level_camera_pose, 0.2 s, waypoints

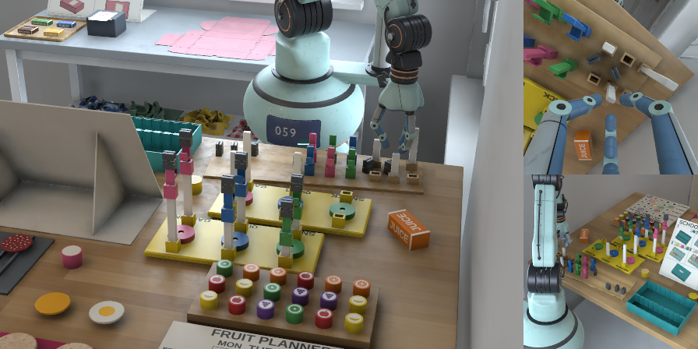R 310 759 1612, 0 100 0, 99 0 -15, 30, tips 0 -23 147, 20 12 146, -20 11 146. Base. Camera 862, 1 46 89, 100 -1 0
R577690653500600500599500485030t500500500i500500500m500500500 B500500500

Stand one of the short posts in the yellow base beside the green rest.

R577692653500600500599500485030m499501500
